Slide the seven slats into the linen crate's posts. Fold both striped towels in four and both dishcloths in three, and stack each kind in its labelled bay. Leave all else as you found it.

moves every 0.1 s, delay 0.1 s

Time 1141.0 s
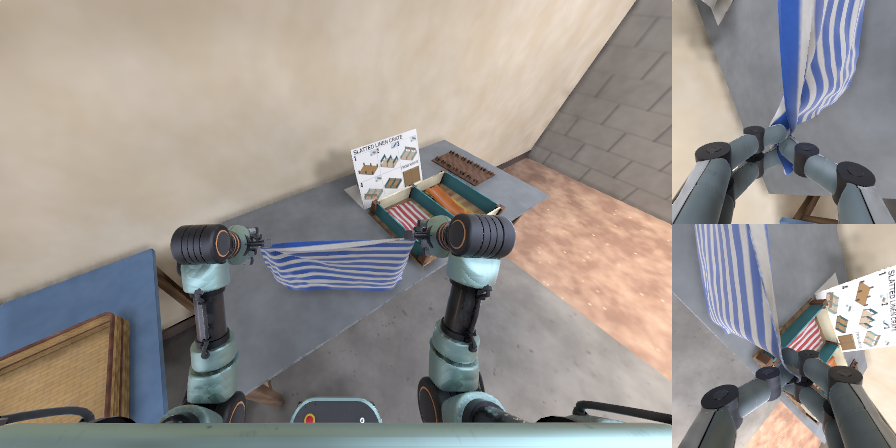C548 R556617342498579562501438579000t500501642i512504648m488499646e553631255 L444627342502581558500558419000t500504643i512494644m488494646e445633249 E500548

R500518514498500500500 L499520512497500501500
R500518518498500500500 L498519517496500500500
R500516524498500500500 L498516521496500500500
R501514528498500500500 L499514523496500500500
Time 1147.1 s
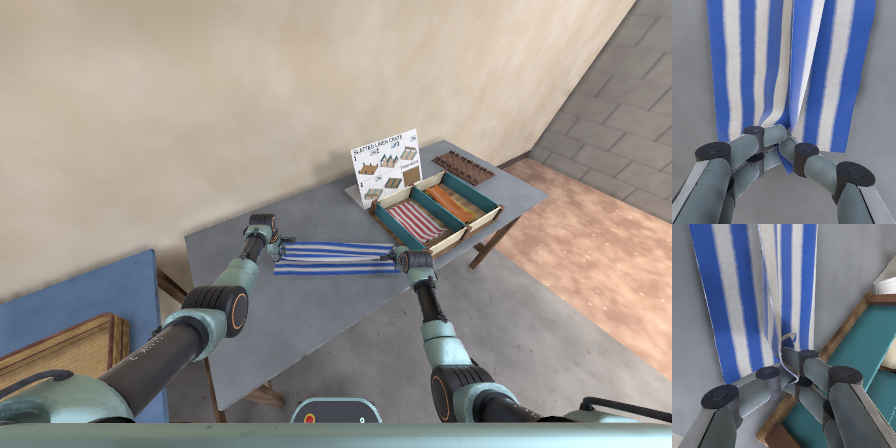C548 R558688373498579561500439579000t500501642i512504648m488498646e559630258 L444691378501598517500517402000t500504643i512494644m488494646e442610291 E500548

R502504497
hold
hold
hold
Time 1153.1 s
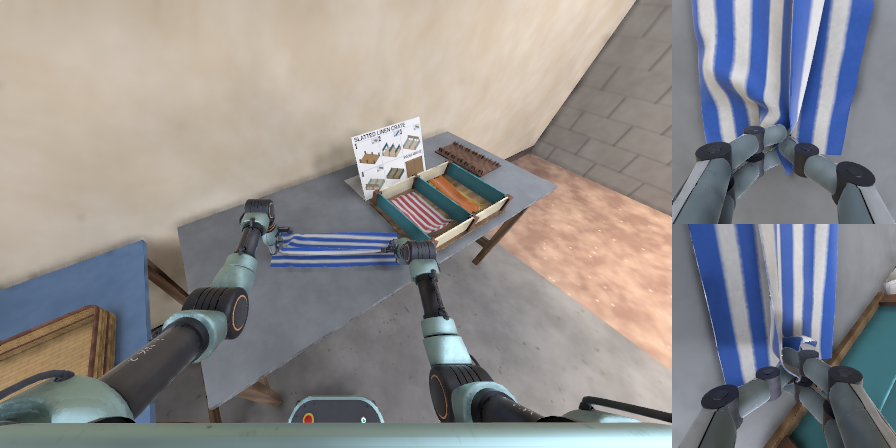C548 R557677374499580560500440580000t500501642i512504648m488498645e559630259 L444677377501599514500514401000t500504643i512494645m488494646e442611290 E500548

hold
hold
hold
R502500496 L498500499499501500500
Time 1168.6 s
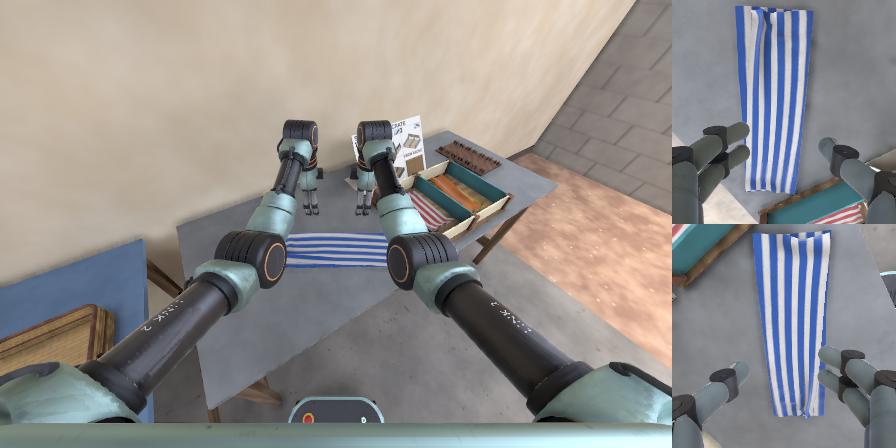C548 R520625383495600507499507400062t500460646i512539646m488539647e538587304 L482625384505600506500494600062t500540645i512461646m488461647e463586304 E500548

B500497502
B500493506
B500488510
B500484514
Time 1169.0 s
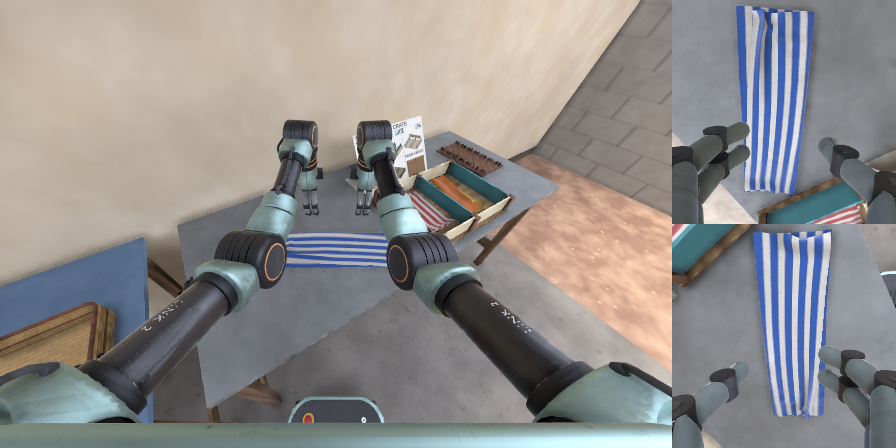C548 R520624383495600507499507400062t500460646i512539646m488539647e538587304 L482625384505600506499494600062t500540645i512461646m488461647e464586304 E500548

B500479519
B501474523
B501469528
B501465531
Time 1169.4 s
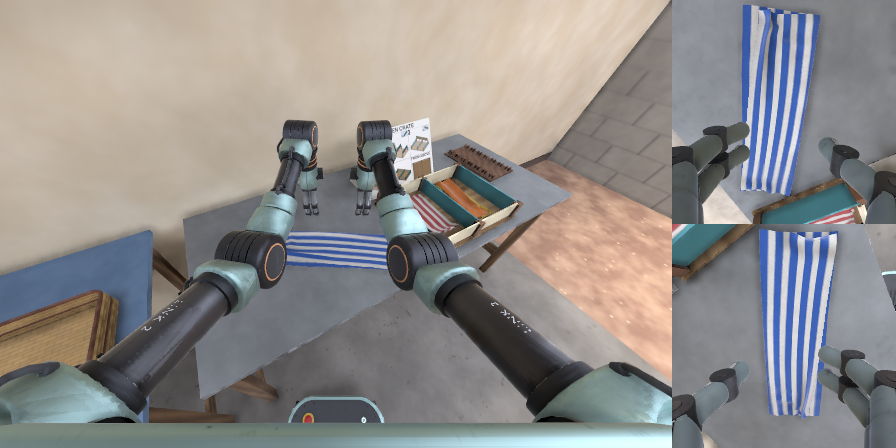C548 R520624383495600507499507400062t500460646i512539646m488539647e538587304 L483625384505600506499494600062t500540645i512461646m488461647e463586305 E500548

B501461535
B501456539
B502453542
B502448546
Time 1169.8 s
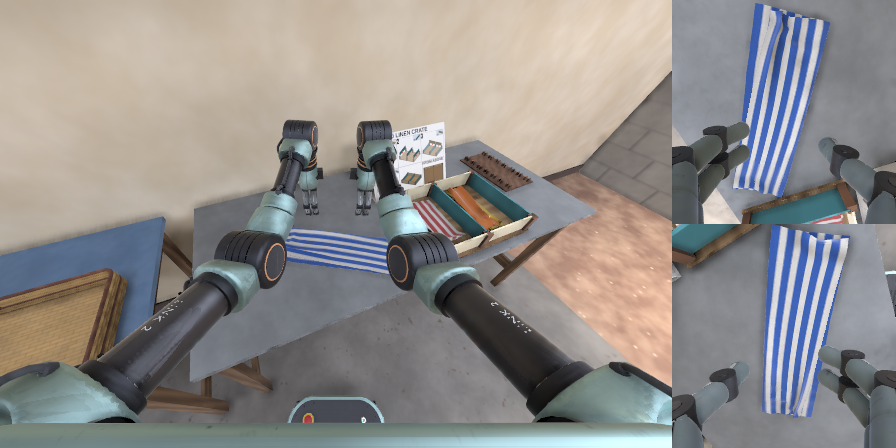C548 R520625383495600507499507400062t500460646i512539646m488539647e537587304 L482625384505600506499494600062t500540645i512461646m488461647e462586305 E500548

B502445549
B502441552
B503438555
B504435558
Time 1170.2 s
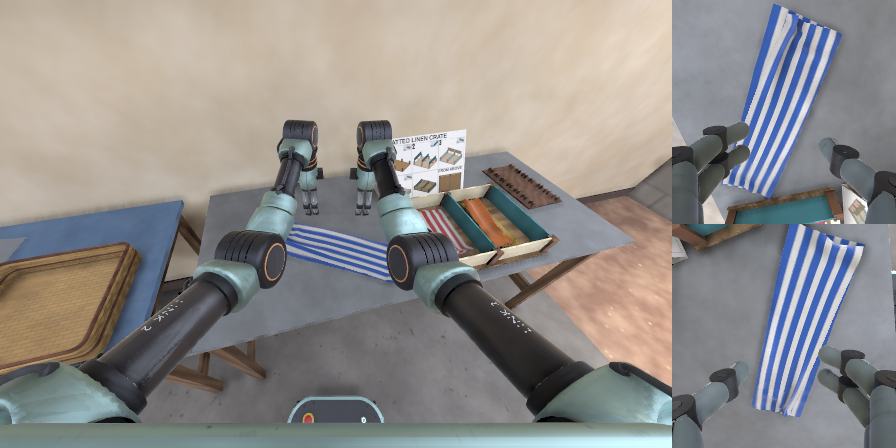C548 R520625384495600507499507400062t500460646i512539646m488539647e538587304 L482625384505600506499494600062t500540645i512461646m488461647e463586304 E500548

B504434558
B504431561
B504430563
B504428565
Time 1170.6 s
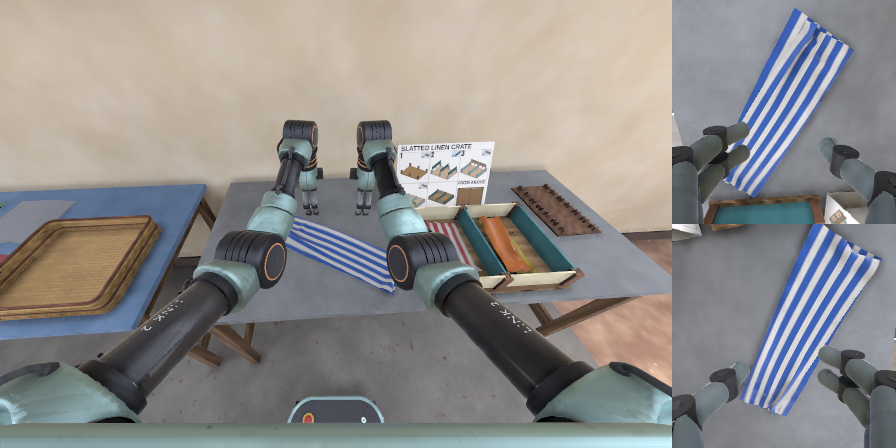C548 R520625384495600507499507400062t500460646i512539646m488539647e537587303 L482625384505600506499494600062t500540645i512461646m488461647e462586305 E500548

L500499499 B504425567
B504426566
B505424567
B505424567
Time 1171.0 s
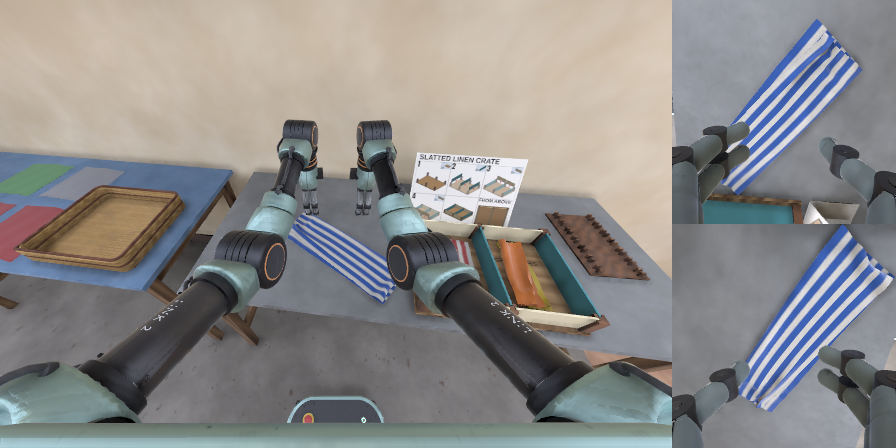C548 R520624384495600507499507400062t500460646i512539646m488539647e536587304 L482624384505600506499494600062t500540645i512461646m488461647e461586306 E500548

B505422570
B505423569
B505422569
B504423568
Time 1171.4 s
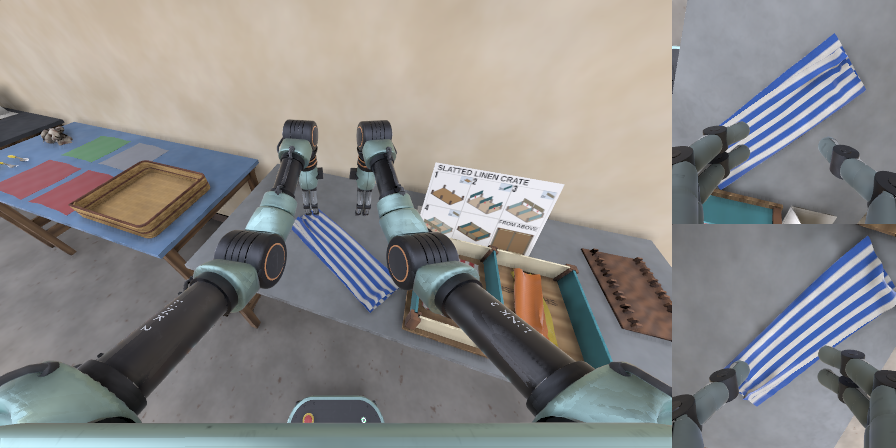C548 R520624384495600507499507400062t500460646i512539646m488539647e538587304 L482624384505600506499494600062t500540645i512461646m488461647e463586305 E500548

B504425568
B504428565
B504429564
B504430562
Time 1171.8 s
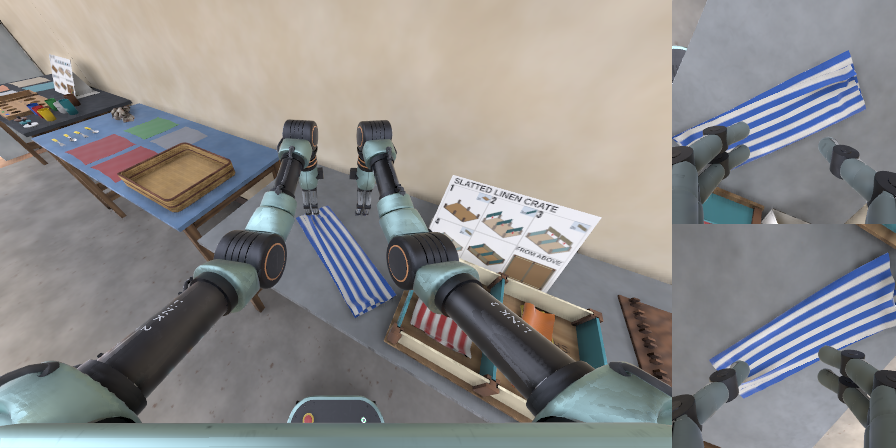C548 R520624384495600507499507400062t500460646i512539646m488539647e536587304 L482624384505600506499494600062t500540645i512461646m488461647e462586306 E500548

B504432560
B503434558
B503438555
B503442552
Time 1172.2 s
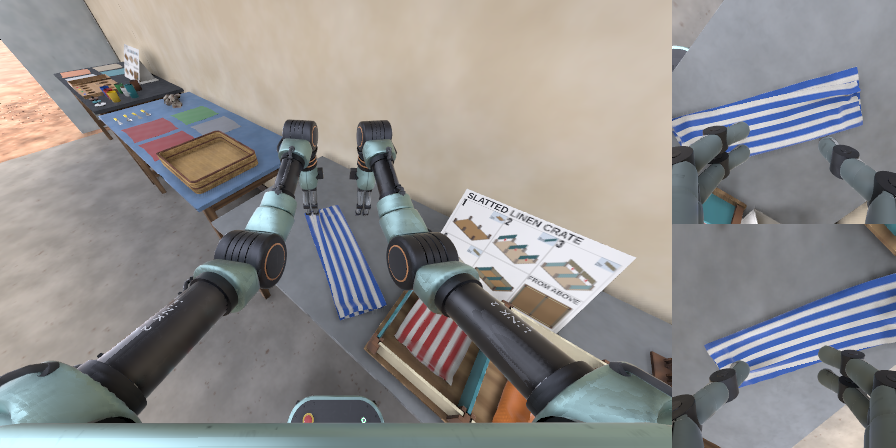C548 R520625384495600507499507400062t500460646i512539646m488539647e536587304 L482624384505600506499494600062t500540645i512461646m488461647e461586305 E500548

B503444551
B502446549
B502450544
B502454540
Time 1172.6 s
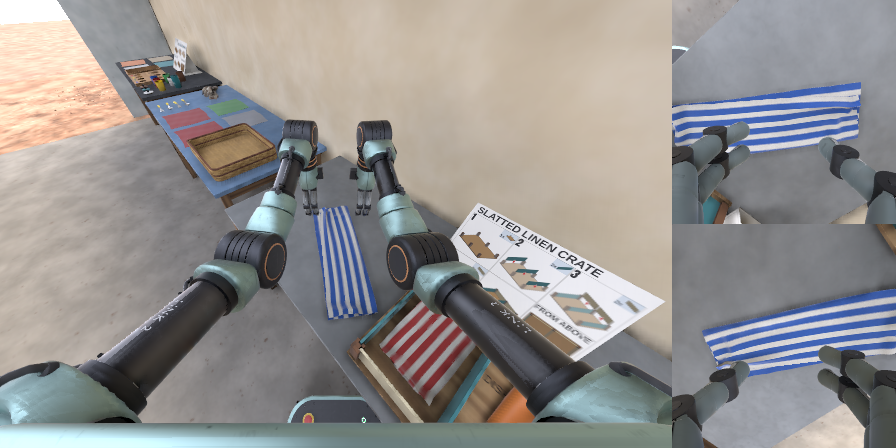C548 R520625383495600507499507400062t500460646i512539646m488539647e537587304 L482625384505600506499494600062t500540645i512461646m488461647e462586305 E500548

B501459536
B501463533
B501467530
B501472526
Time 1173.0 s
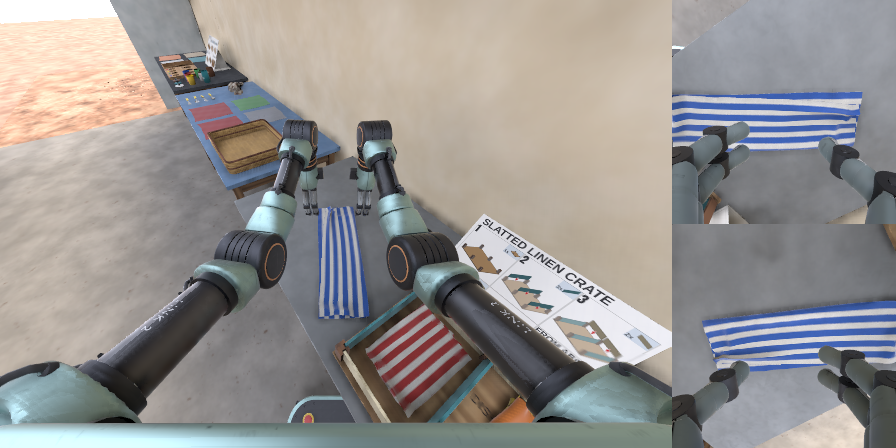C548 R520625383495600507499507400062t500460646i512539646m488539647e537587304 L482624384505600506499494600062t500540645i512461646m488461647e462586305 E500548

B500476521
B500481516
B500486513
B500491509
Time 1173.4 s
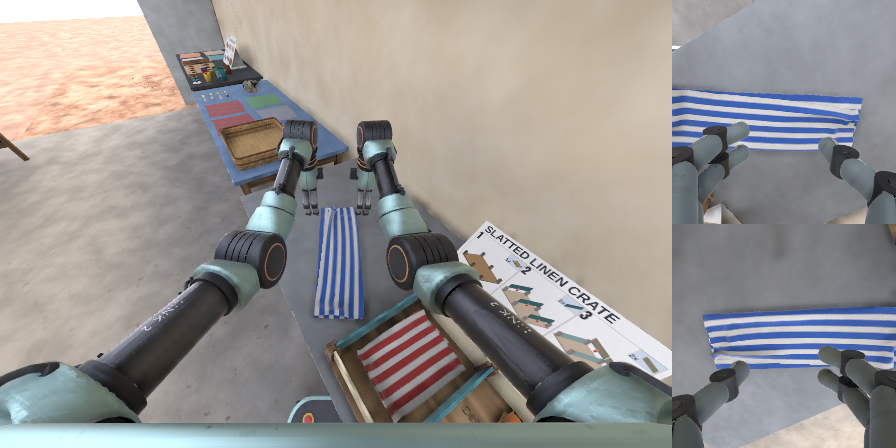C548 R520625383495600507499507400062t500460646i512539646m488539647e537587304 L482624384505600506499494600062t500540645i512461646m488461647e463586304 E500548

hold
hold
hold
R500500499
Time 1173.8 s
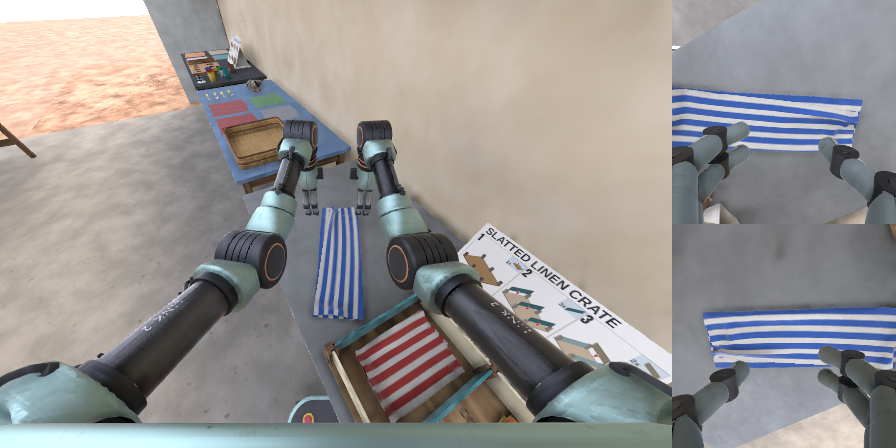C548 R520625383495600507499507400062t500460646i512539646m488539647e538587304 L482624384505600506499494600062t500540645i512461646m488461647e463586304 E500548

R500503499e500503501 L500503499e500503501
R500509499e500509501 L500510499e500509501
R500516499e500516500 L500516499e500516500
R500521499e500520500 L500521499e500520500
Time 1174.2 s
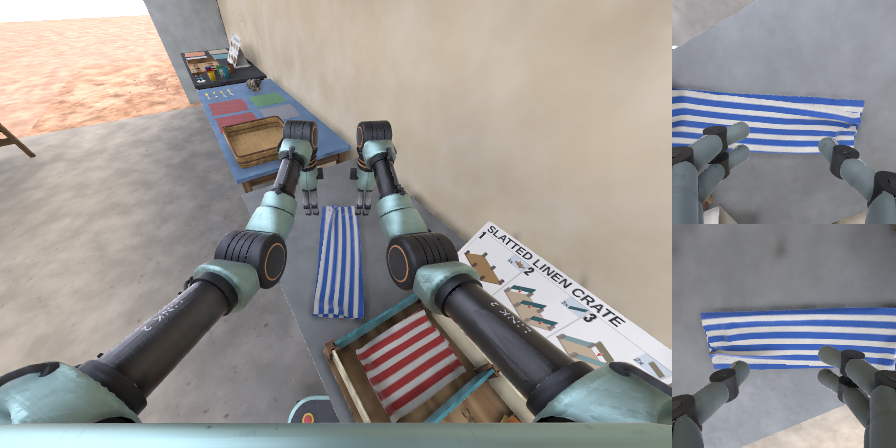C548 R520625384495600507499507400062t500460646i512539646m488539647e538586304 L482625384505600506499494600062t500540645i512461646m488461647e463585304 E500548

R500525499e501523500 L500525499e500523500
R500527499e501524500 L500527498e500524500
R500524498e500523500 L500524499e500523500
R500522498e500522500 L500522499e500522500
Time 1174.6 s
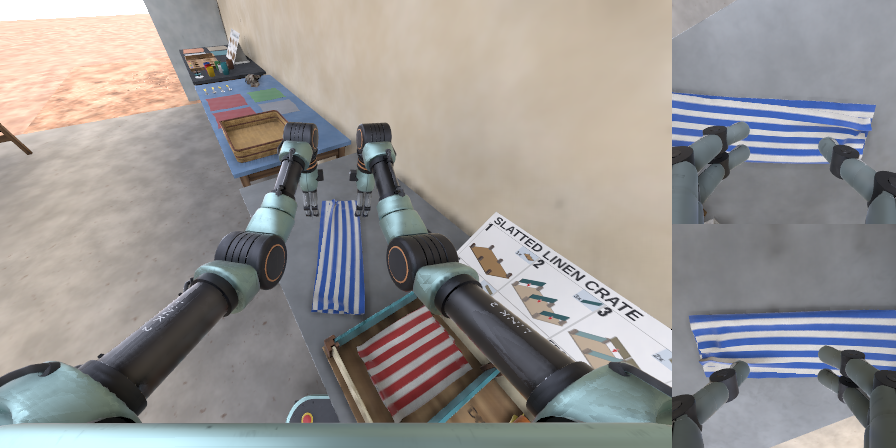C548 R520626384495600507499507400062t500460646i512539646m488539647e538586304 L482626383505600506499494600062t500540645i512461646m488461647e463585304 E500548

R500521499e500521500 L500521499e500521500
R500521499e501520501 L500521499e500520500
R501519499e501519501 L500519499e500519501
R500519499e500520501 L500519499e500520501
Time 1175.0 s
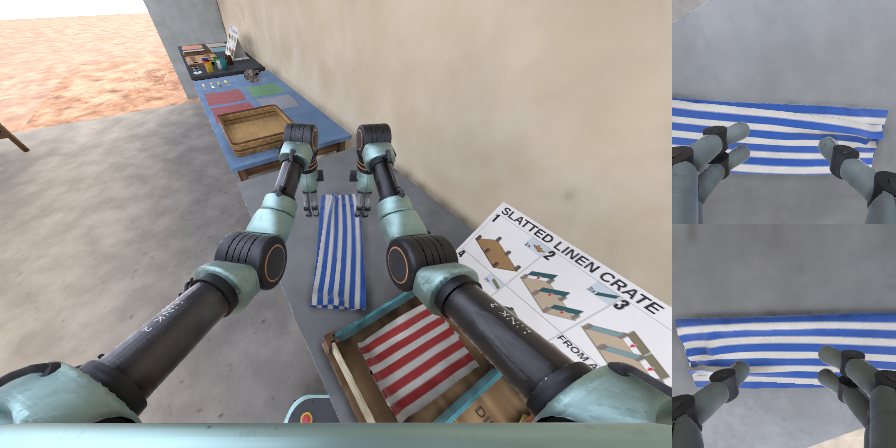C548 R520627383495600507499507400062t500460646i512539646m488539647e538586304 L482627384505600506499494600062t500540645i512461646m488461647e463585304 E500548

R500520499e500521501 L500520499e500521501
R500521499e500522500 L500521499e500522501
R500521499e500522500 L500521499e500522500
R500522499e500522500 L500522499e500522500
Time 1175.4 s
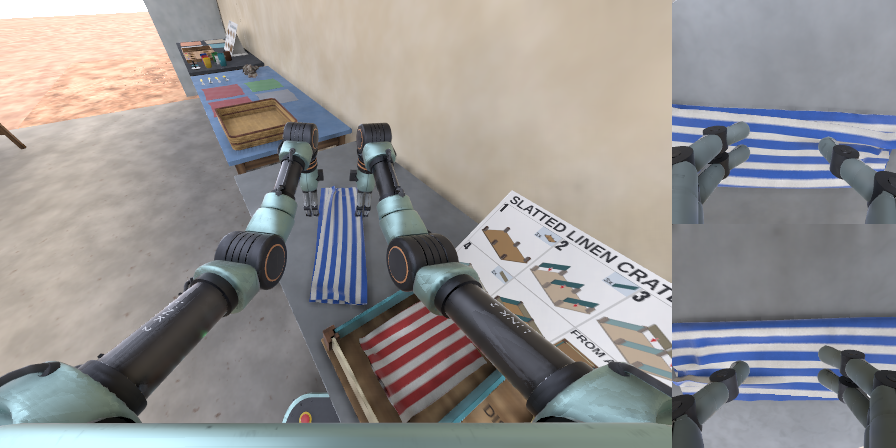C548 R520626383495600507499507400062t500460646i512539646m488539647e538586304 L482626384505600506499494600062t500540645i512461646m488461647e463585304 E500548

R500521499e500522500 L500522498e500522500
R500517499e500520501 L500517499e500520501
R500510499e500514501 L500510499e500514501
hold
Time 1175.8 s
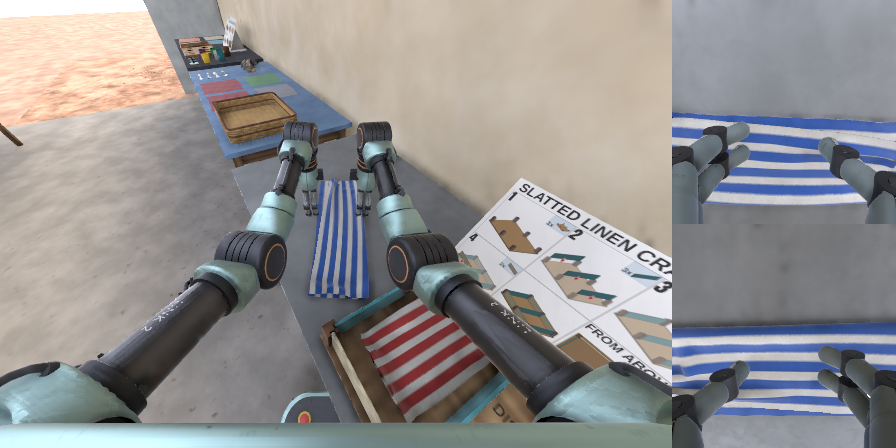C548 R520625383495600507499507400062t500460646i512539646m488539647e538586304 L482625384505600506499494600062t500540645i512461646m488461647e463585304 E500548

hold
hold
hold
R500501499
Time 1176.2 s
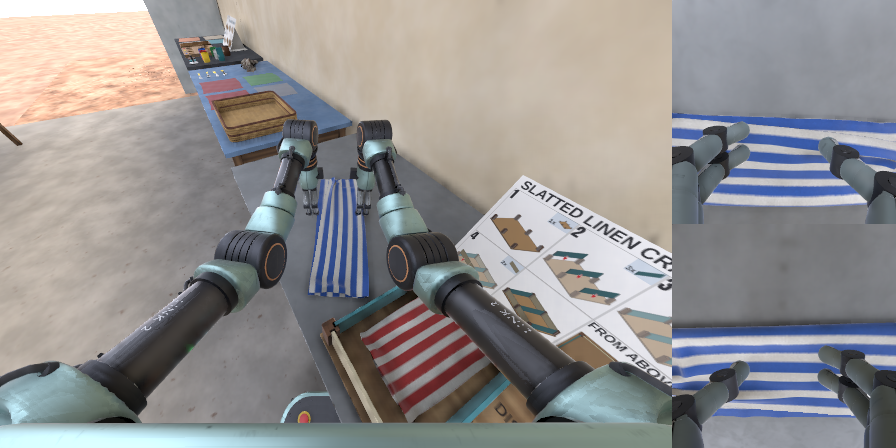C548 R520624384495600507499507400062t500460646i512539646m488539647e538587304 L482624384505600506499494600062t500540645i512461646m488461647e463586304 E500548

L500501499
R500502496 L502502497
R500504494499500500500 L506505494499500500500
R499509491498500500500 L510508491498500499500
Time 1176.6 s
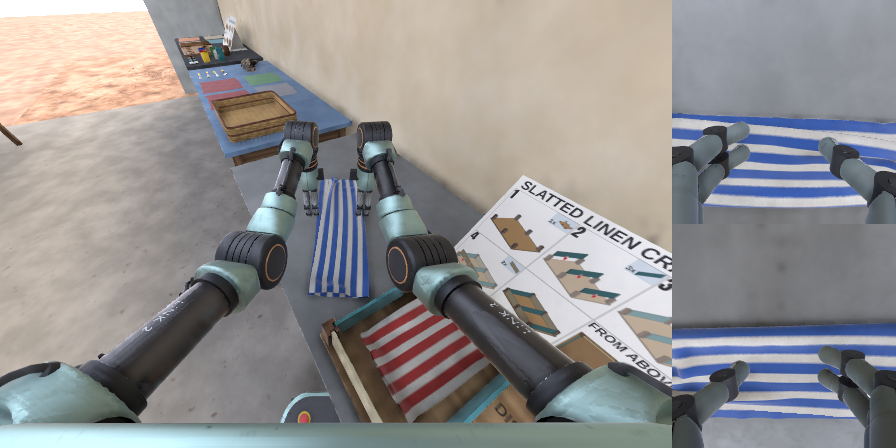C548 R520625383495600507499506400062t500460646i512539646m488539647e538588304 L483625383505600506499494600062t500540645i512461646m488461647e464586304 E500548

R499512489497501500500 L512512490497501499500
R499514489497501500500 L511514491497501499500
R499514491497501499500 L510515491497501499500
R499516493497500499500 L508516493497500498500
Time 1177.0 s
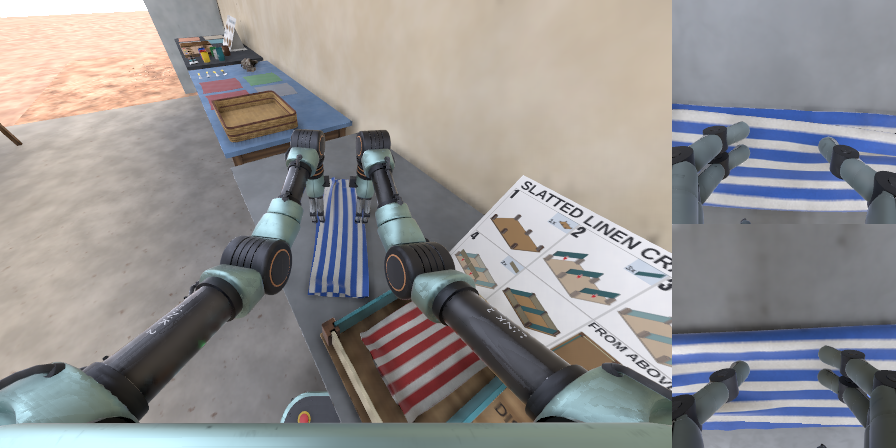C548 R520630379495600503498503400062t500460646i512539646m488539647e538591302 L488630380507600502500498600062t500540645i512461646m488461647e466588303 E500548

R499516495497500500500 L505516495497500498500
R499516496497500500500 L502516497498500499500
R499517498 L501516498498501499500
R500513499 L501513499
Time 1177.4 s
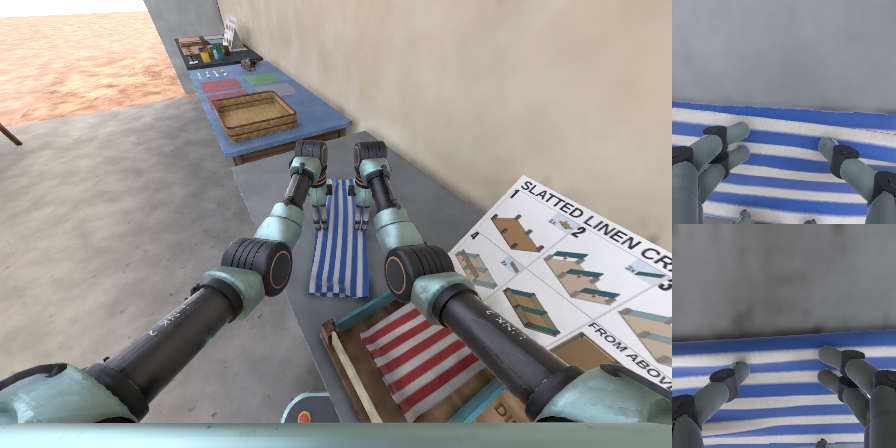C548 R519638377496600498498498400062t500460646i512539646m488539647e538592301 L490638378509600498501502600062t500540645i512461646m488461647e466588302 E500548

R501509499 L500508499500500500500
R500505499 L500505499
R500502498
hold
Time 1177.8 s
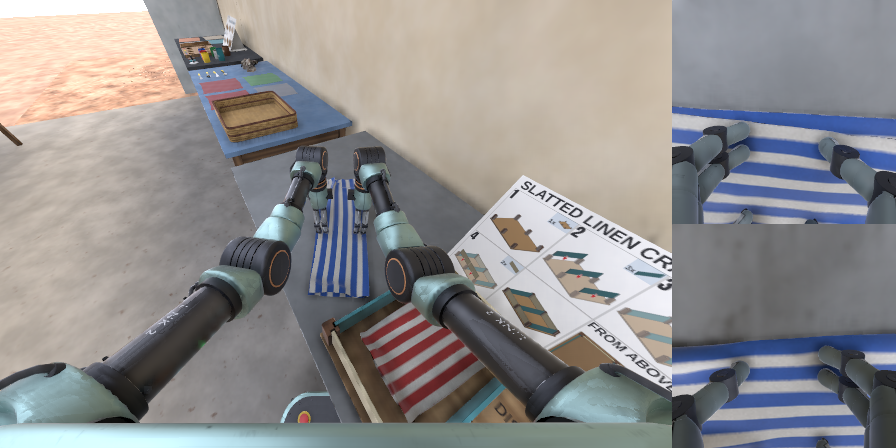C548 R519641378496600499498499400062t500460646i512539646m488539647e538593301 L490641378509600497501503600062t500540645i512462646m488461647e465588303 E500548

hold
Lt500500501i500499501
hold
R500502499499501500500t500504500i500496500m500496500 Lt500496501i500504501m500504500
Rt500512500i500488500m500488500 Lt500488500i500512500m500512500
Rm500488500 L500503499m500512500
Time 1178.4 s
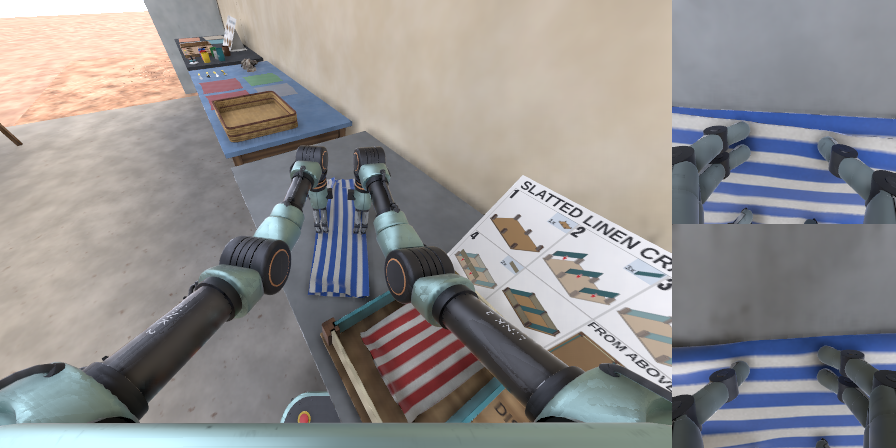C548 R519641378496600499497499400059t500461646i512537646m488537647e538593301 L490641378509600497501503600059t500539646i512462647m488463647e465588303 E500548

Rt500512500i500488500m500488500 Lt500487499i500512500m500512500
Rt500513500i500488500m500488500 Lt500488500i500512500m500512500
Rt500507498i500496499m500495499 L499503499499500500500t500494500i500511500m500505500
Rt500518494i500486496m500486496 Lt500495500i500505500m500505500
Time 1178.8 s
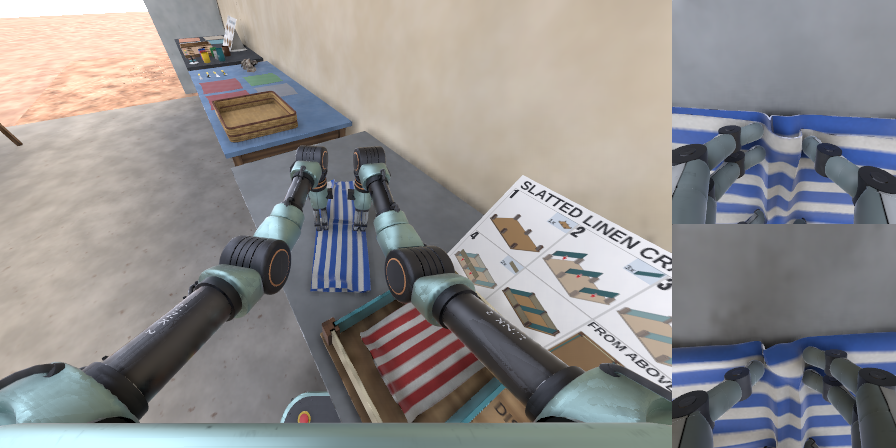C548 R519641378496600499497499400030t500475646i512523647m488522647e538593301 L490641378509600497501503600030t500523646i512476646m488478647e465588303 E500548

R500503499t500528487i500478492m500478491 Lt500497500i500504500m500503500
R500502499499500500500t500527487i500478492m500478491 Lt500489496i500506498m500508497
Rt500516493i500486495m500485495 Lt500480491i500514495m500515494
R501499500499500500500t500509497i500491498m500490498 L500503499499500500500t500479491i500515495m500516494
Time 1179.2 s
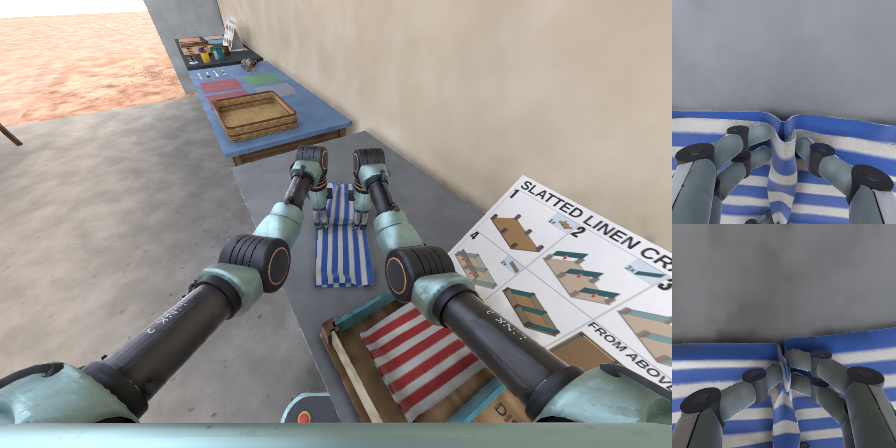C548 R519642377496600497497497400001t500492639i512510642m488510642e538592301 L490641378509600496501504600015t500515644i512482645m488484645e465587303 E500548

Rt500504500i500496500m500494500 Lt500490496i500509498m500509498
Rt500500501i500498501m500498500 Lt500498500i500503500m500503500
Rt500499502i500499501 Lt500500501i500501501m500502501
R500501499499500500500t500498502i500500501m500500501 L500501499499500500500t500502502i500499502m500500501
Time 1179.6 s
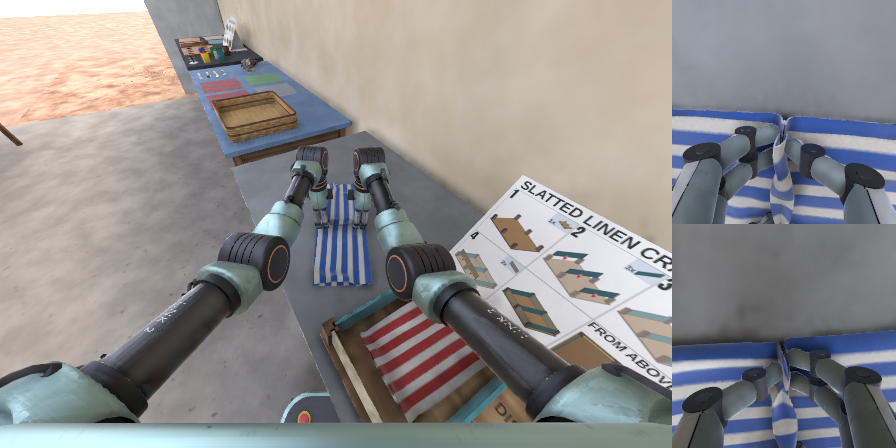C548 R519641377496600497497497400002t500491642i512510644m488510644e538591302 L490641378509600495501505600003t500509641i512488643m488489644e465586304 E500548

Rt500498502i500502501m500501501 Lt500502502i500498502m500499501
Rt500498501 L500501499499500500500t500502502
Rt500497502 L499502499499500500500m500499501
R501502500499500500500m500501501 Lt500502501i500497502
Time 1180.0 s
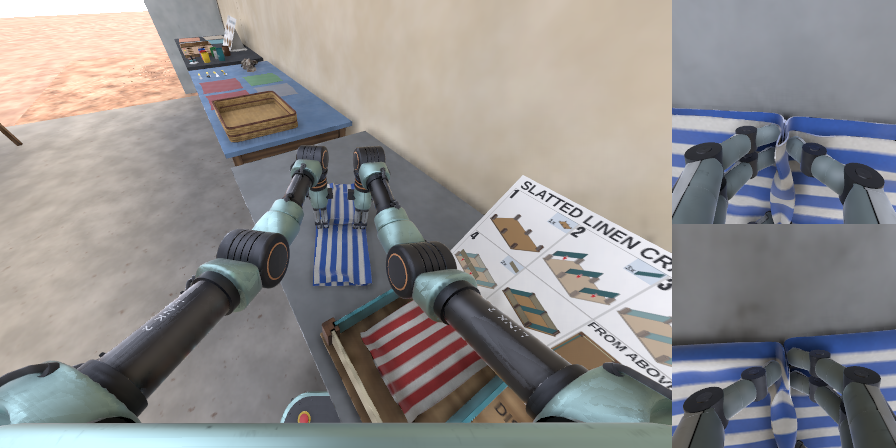C548 R519641377496600496497496400004t500490643i512511645m488511645e538591303 L490641378508599494501506600005t500510643i512488644m488488645e465585305 E500548

Rt500497502 L500502499499500500500
R500502499i500502502 Lt500503501
Ri500501501
Lm500499500
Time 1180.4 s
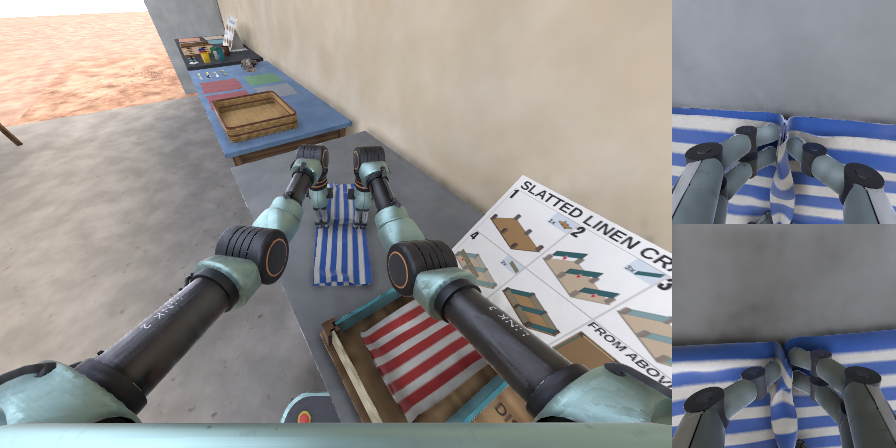C548 R519641377496600495497495400006t500489644i512512646m488512646e539590303 L490641378508599493501507600006t500511644i512488645m488488646e464583305 E500548

Rt500499500i500499500m500498499 Lt500500501i500499501m500501500
Rt500508497i500492498m500491497 Lt500491497i500506499m500508497
Rt500518491i500485494m500483493 Lt500482491i500513495m500516493
Rt500524486i500480490m500479490 Lt500476485i500519491m500521489
Rt500524486 Lt500476485i500519491m500520490
Rm500480490
hold
Lt500477486
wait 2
R500495499 L499495499
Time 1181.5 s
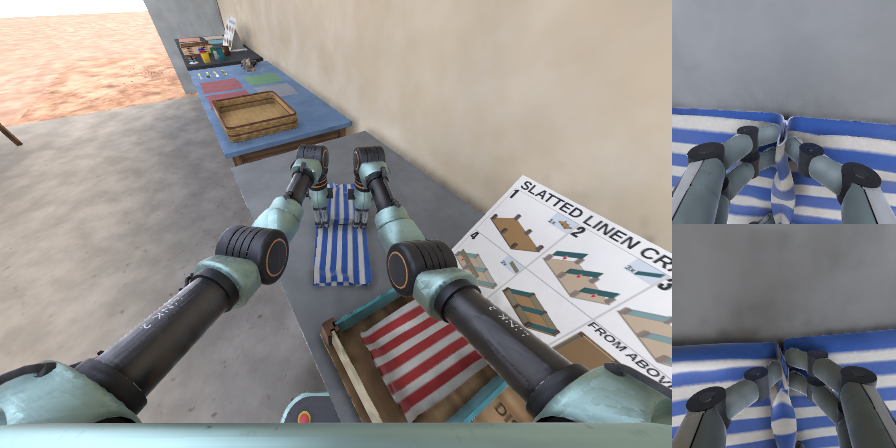C548 R519641377496600495498495400000t500491643i512509645m488509645e539590303 L490641378508599493501507600001t500508643i512490644m488490645e464583305 E500548

R500489499 L499489499
R500484499 L500484499
R500483499 L500483498
R500482499 L500482499
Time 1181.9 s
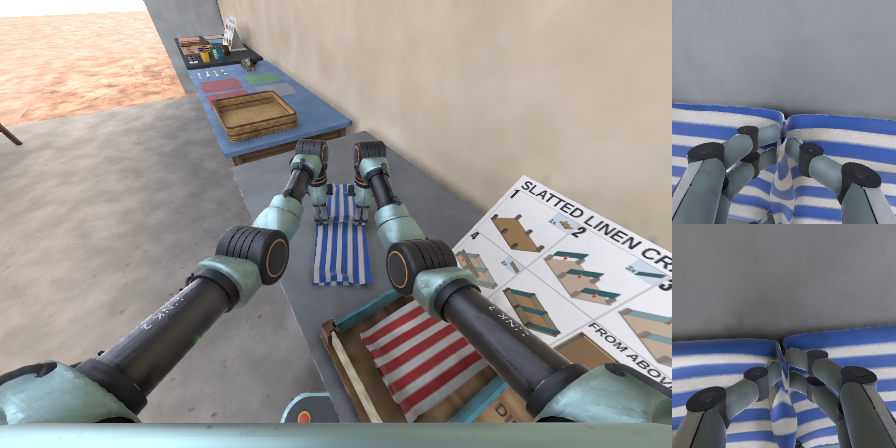C548 R519637377496600495497495400000t500491643i512509645m488509645e538590303 L490637378508599493501507600001t500508643i512490644m488490645e465583305 E500548

R500484499 L499484499
R500490499 L499490499
L500496499
hold
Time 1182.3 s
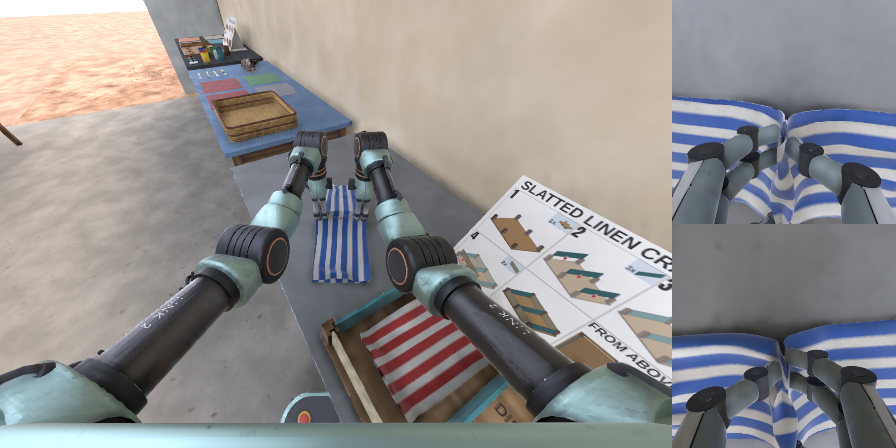C548 R519632377496600495497495400000t500491643i512509645m488509645e538588304 L490632378508599493501507600001t500508643i512490644m488490645e465582305 E500548

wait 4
R500499499
R500497499 L500497499
R500493499e500494500 L500493499e500495500
R500488499e500488500 L500488499e500489500
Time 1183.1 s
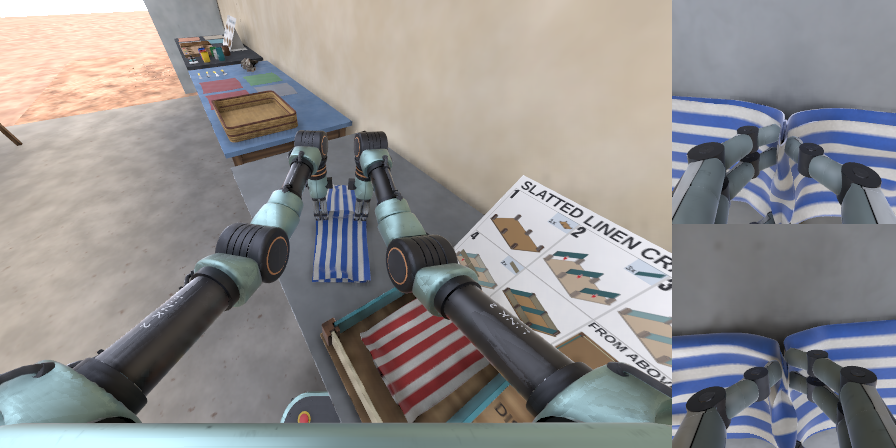C548 R519631377496600495497495400000t500491643i512509645m488509645e538588304 L490632378508599493501507600001t500508643i512490644m488490645e465582305 E500548

R500484499e500483500 L500484498e499484500
R500481498e500481500 L499481498e499481500
R500478498e500479500 L499478499e499479500
R500475499e500477501 L500475499e500478501
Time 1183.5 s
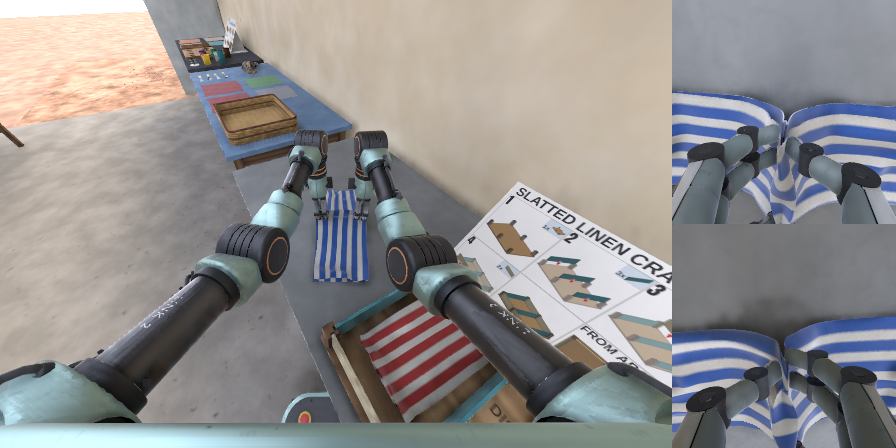C548 R519631377496600495497495400000t500491643i512509645m488508645e538588304 L490631378508599493501507600001t500508643i512490644m488490645e465582305 E500548

R500476499e500478501 L500475499e500478501
R500478499e500479501 L500477499e500479500
R500479499e500480500 L500479498e499480500
R500480499e501480500 L500481498e499480500
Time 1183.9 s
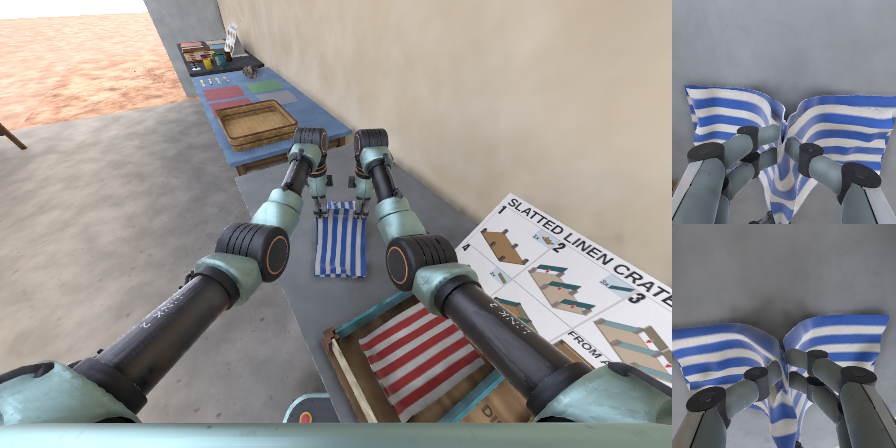C548 R519630377496600495497495400000t500491643i512509645m488508645e538587304 L490630378508599493501507600001t500508643i512490644m488490645e465582305 E500548

R500479499e501479500 L500480499e499479500
R500481499e501480500 L500481499e499480500
R500481499e501480500 L499480499e499480500
R500479499e500479500 L499479498e499480500
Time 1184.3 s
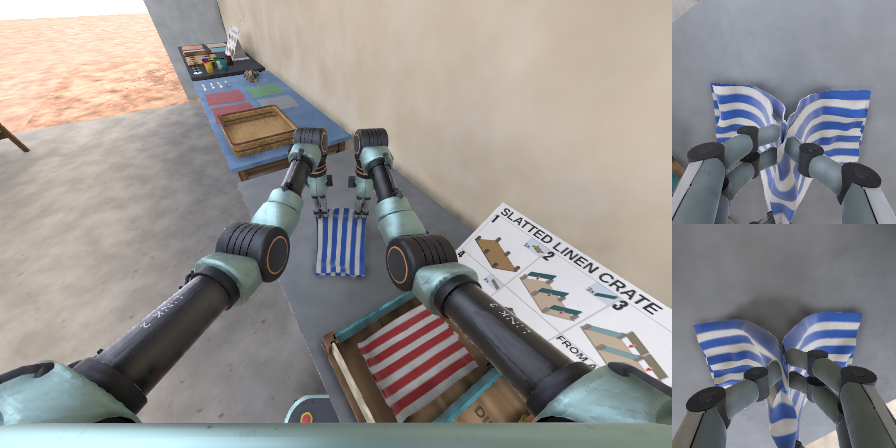C548 R519630377496600495498495400000t500491643i512509645m488508645e538587304 L490630378508599493501507600001t500508643i512490644m488490645e465582305 E500548

R500479499e500479500 L500479499e499479500
R500479498e500480500 L500480499e500479501
R501480498e501480500 L500480499e500479500
R500479499e501478500 L500479499e500479500
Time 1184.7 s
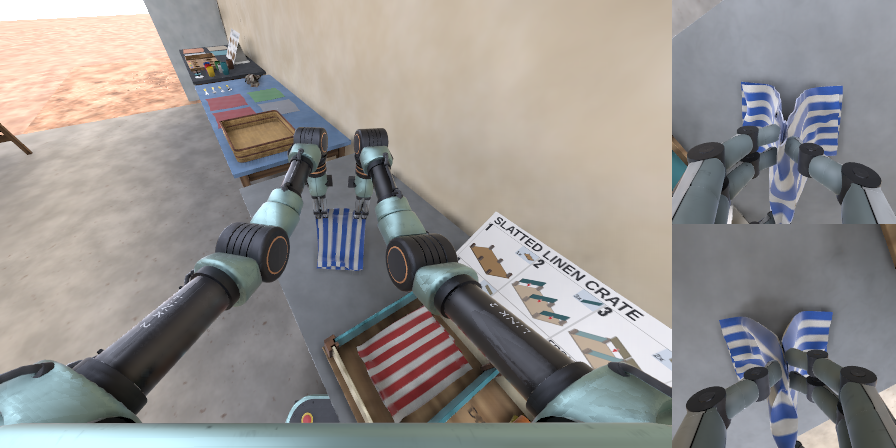C548 R519630377496600495497495400000t500491643i512509645m488508645e538587304 L490630378508599493501507600001t500508643i512490644m488490645e465582305 E500548

R500480499e501478501 L500479498e500479500
R500480499e500479500 L500479498e499479500
R500480499e501479500 L500480499e499479500
R500480499e501480500 L500480499e499479501
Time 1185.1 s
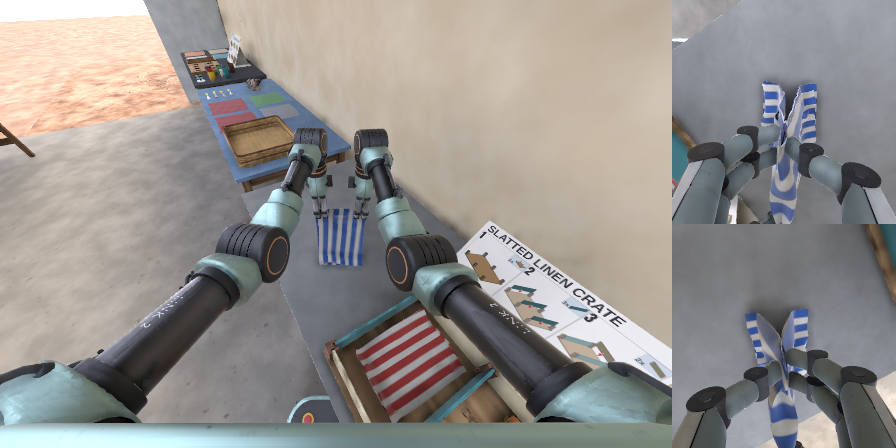C548 R519630377496600495497495400000t500491643i512509645m488508645e538587304 L490630378508599493501507600001t500508643i512490644m488490645e465582305 E500548

R500479499e500479500 L500479499e499479500
R500478498e500479500 L500478499e499479500
R500479498e500479500 L500479498e499480500
R500480499e501479500 L500480498e499480500
